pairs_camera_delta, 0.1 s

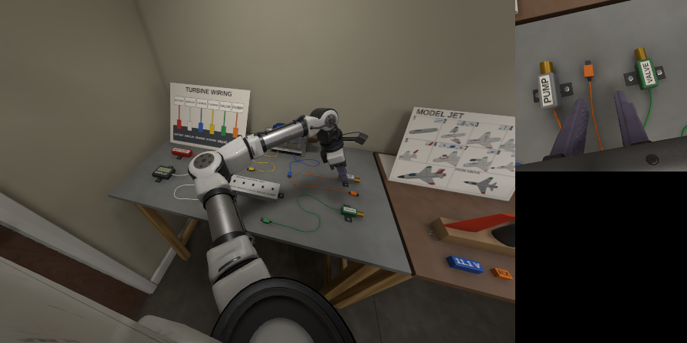R 308 9 615, 50 74 45, -27 63 -73, 30. Camera 553, 0 -71 -70

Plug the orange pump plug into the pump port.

position x=+36 y=+14 z=+25 rotation rx=+2.5 ry=+5.0 rz=+0.7
